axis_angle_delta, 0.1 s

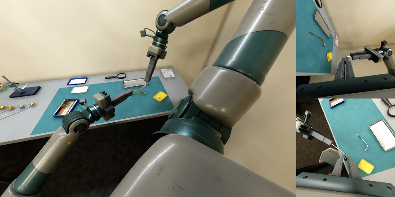R 352 -464 211, 14 34 -93, 21 -93 -30, 21. L 391 -351 177, -14 -99 -9, 1 -9 100, 4. Camera 97 -71 530, 38 -59 -71, -84 -54 0

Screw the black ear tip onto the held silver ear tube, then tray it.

right position: 0.1 0.0 0.1; rotation: -0.14 -0.35 0.93 11.3
left position: 0.0 0.0 0.0; gripper: 0.0
